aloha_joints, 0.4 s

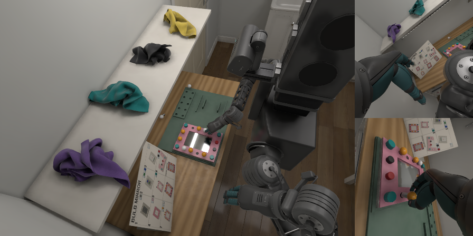R joints 26 51 -85 136 -11 -71 34, 304 -100 82, 32 -28 -90, 64 77 -2, 22, tips 14 27 124, 24 64 125, 6 63 125, -10 43 56. L joints 112 134 -24 138 142 -114 23, 71 374 574, 0 0 -100, -100 0 0, 96, tips 15 12 123, 21 -106 124, 4 -106 125, -13 -107 122. Torso joints 661. Base. Camera 159 537 1250, 28 -47 -84, -93 -36 -11
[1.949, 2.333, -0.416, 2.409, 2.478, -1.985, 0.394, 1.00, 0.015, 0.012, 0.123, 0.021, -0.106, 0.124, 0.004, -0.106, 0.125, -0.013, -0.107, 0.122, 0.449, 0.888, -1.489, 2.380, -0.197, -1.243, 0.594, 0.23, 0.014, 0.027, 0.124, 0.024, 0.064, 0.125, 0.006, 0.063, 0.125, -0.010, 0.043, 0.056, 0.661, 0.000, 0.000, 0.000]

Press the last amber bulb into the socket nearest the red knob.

[1.949, 2.334, -0.416, 2.409, 2.478, -1.985, 0.394, 1.00, 0.015, 0.012, 0.123, 0.021, -0.106, 0.124, 0.004, -0.106, 0.125, -0.013, -0.107, 0.122, 0.453, 0.890, -1.483, 2.364, -0.173, -1.225, 0.588, 0.07, 0.014, 0.035, 0.122, 0.023, 0.060, 0.124, 0.006, 0.059, 0.124, -0.010, 0.043, 0.056, 0.661, 0.000, 0.000, 0.000]
